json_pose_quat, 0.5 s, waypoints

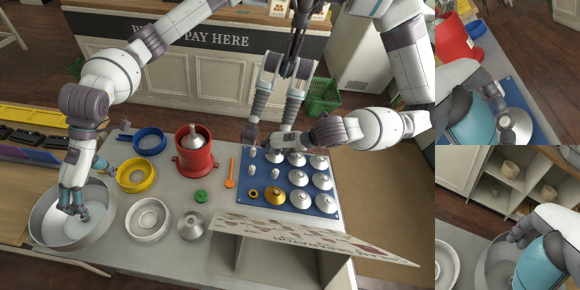R 875 -382 157, 0 0 -100, 100 3 0, 107, tips 21 -6 153, 30 121 154, 6 121 155. L 431 69 36, -17 -4 -98, -17 99 -1, 17, tips 24 -32 133, 25 -84 135, 9 -54 93. Camera 1017 26 712, -60 -22 -77, -37 93 3
{"right": {"position": [0.875, -0.382, 0.157], "rotation": [0.001, 0.696, 0.718, -0.001], "gripper": 0.107, "thumb": [0.021, -0.006, 0.153], "index": [0.030, 0.121, 0.154], "middle": [0.006, 0.121, 0.155]}, "left": {"position": [0.431, 0.069, 0.036], "rotation": [0.086, 0.083, -0.993, 0.012], "gripper": 0.017, "thumb": [0.024, -0.032, 0.133], "index": [0.025, -0.084, 0.135], "middle": [0.009, -0.054, 0.093]}}

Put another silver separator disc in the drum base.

{"left": {"gripper": 0.012, "thumb": [0.024, -0.033, 0.133], "index": [0.026, -0.080, 0.136], "middle": [0.009, -0.054, 0.092]}}
